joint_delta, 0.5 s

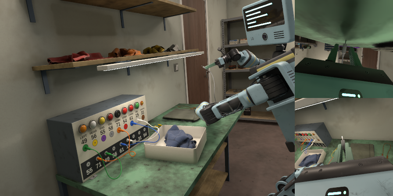R joints 116 43 -67 109 60 -52 39, 615 -94 418, 76 55 -34, 58 -81 0, 10. L joints 86 13 -81 68 108 -32 118, 574 -115 33, 14 -85 -50, 99 8 13, 34. Torso joints 420. Base. Camera -285 1284 560, 75 -63 -20, -66 -74 -10

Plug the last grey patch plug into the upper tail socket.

R500500500500500500500490 L499501500502498504498466
